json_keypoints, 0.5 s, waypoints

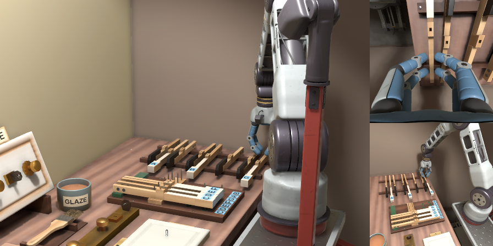R 505 -483 62, 0 0 -100, 100 1 0, 13, tips 19 -15 146, 18 14 147, -18 15 147, -18 -15 147. Camera 11 1376 708, 37 -89 -28, -92 -39 1
{"arm": {"points": [504.9, -483.1, 182.4, 488.7, -483.1, 62.3, 521.5, -482.8, 62.4], "thumb": [18.5, -14.6, 146.3], "index": [18.4, 14.3, 146.9], "middle": [-18.4, 14.8, 146.9], "ring": [-18.4, -14.6, 146.9]}}

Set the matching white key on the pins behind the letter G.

{"arm": {"points": [504.7, -483.0, 156.4, 488.6, -483.0, 36.4, 521.2, -482.8, 36.5], "index": [18.4, 14.2, 147.0], "middle": [-18.4, 14.7, 146.9], "ring": [-18.4, -14.5, 146.9]}}
